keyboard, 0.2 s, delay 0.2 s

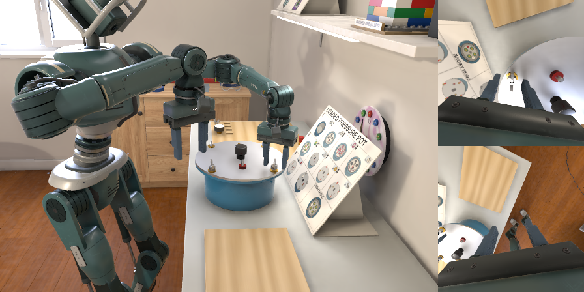R -62 341 777, 0 100 0, -79 0 -62, 58. L 177 477 998, 0 100 1, -90 0 43, 46. Base. Camera 635, 1 39 92, 100 -1 0

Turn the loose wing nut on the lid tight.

L> d17 w6 q5
